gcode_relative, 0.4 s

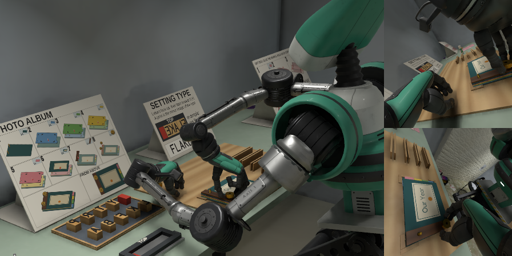R 384 36 822, -1 0 -100, -71 -71 1, 31, tips 15 24 125, 24 70 126, 7 70 125, -10 40 66, -22 39 60. L 540 71 806, -4 -51 -86, -25 84 -49, 12, tips 15 -34 124, 21 -61 126, 4 -61 125, -12 -61 122, -28 -64 109. Base. Camera -425 1378 1522, 55 -78 -31, -82 -57 0

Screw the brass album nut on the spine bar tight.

T1 G91 G1 X-0.7 Y-1.2 Z-1.8 A0.1 B0.1 C-1.5 S20.3
T1 M100 (thumb) -0.2 6.0 0.0
T1 M100 (index) 0.0 -6.0 0.0
T1 M100 (middle) 0.0 -5.0 0.0
T2 G91 G1 X0.0 Y0.0 Z0.0 A0.0 B0.0 C0.0 S31.8
